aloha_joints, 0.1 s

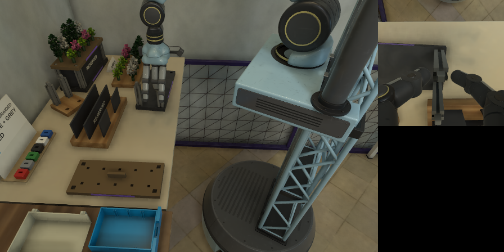R joints 5 34 18 131 -24 19 -80, 526 105 936, -2 4 -100, -39 92 5, 30, tips 0 -28 176, 30 105 171, 0 25 178, -30 103 173. Torso joints 603. Base. Camera 10 777 1521, 35 -62 -70, -87 -49 0
[0.083, 0.592, 0.318, 2.279, -0.411, 0.332, -1.399, 0.20, 0.000, -0.028, 0.176, 0.030, 0.105, 0.171, 0.000, 0.025, 0.178, -0.030, 0.103, 0.173, 0.603, 0.000, 0.000, 0.000]

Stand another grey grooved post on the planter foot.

[0.117, 0.543, 0.364, 2.264, -0.369, 0.400, -1.451, 0.22, 0.000, -0.030, 0.176, 0.030, 0.121, 0.160, 0.000, 0.027, 0.178, -0.030, 0.119, 0.162, 0.603, 0.000, 0.000, 0.000]
